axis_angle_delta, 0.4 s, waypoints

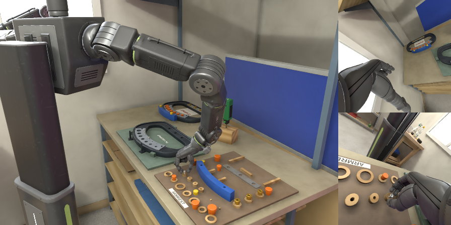R 276 -349 34, 0 0 -100, -38 93 0, 16, tips 12 25 105, 20 53 105, 5 53 105, -8 33 56, -18 33 50. L 383 400 489, 1 0 -100, -100 0 -1, 81, tips 13 10 103, 18 -89 104, 3 -90 105, -11 -90 102, -24 -88 86. Base. Camera -530 -805 609, 79 52 -33, 54 -84 -2

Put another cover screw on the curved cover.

right position: 0.0 0.0 0.0; gripper: 0.0; thumb: 0.0 0.9 0.0; index: 0.0 -0.9 0.0; middle: 0.0 -0.9 0.0; ring: 0.0 0.0 0.0; little: 0.0 0.0 0.0
left position: 0.0 0.0 0.0; rotation: -0.95 0.30 -0.02 0.1
base: 0.0 0.0 0.0
